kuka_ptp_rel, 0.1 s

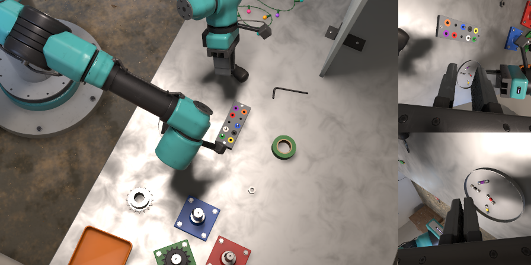R joints -7 74 39 19 85 -19, 772 -62 63, -32 57 -76, 29 -70 -65, 4. L joints -13 50 82 -2 22 27, 788 78 157, 44 -39 -81, 18 -85 50, 24. Camera 1059 -487 1371, -17 30 -94, 80 59 4

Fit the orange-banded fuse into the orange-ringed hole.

R: PTP_REL {A1 0.57, A2 -0.09, A3 0.00, A4 2.52, A5 -0.43, A6 10.26}
R: GRIP(0.0)
L: PTP_REL {A1 -0.11, A2 0.06, A3 -0.01, A4 -0.15, A5 -0.04, A6 0.25}
